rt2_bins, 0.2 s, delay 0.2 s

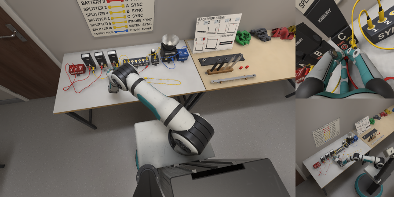R 759 358 813, 97 2 -23, -23 -1 -97, 7, tips 0 -6 145, 9 -2 146, 11 9 144, -10 10 145, -9 -1 146. Base. Camera 5 179 1659, 44 -8 -90, -17 -99 0

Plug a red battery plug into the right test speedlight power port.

0 128 128 129 128 128 128 207 128 128 128 128 128 128 128 128 128 128 128 128 128 128 128 128 128 128
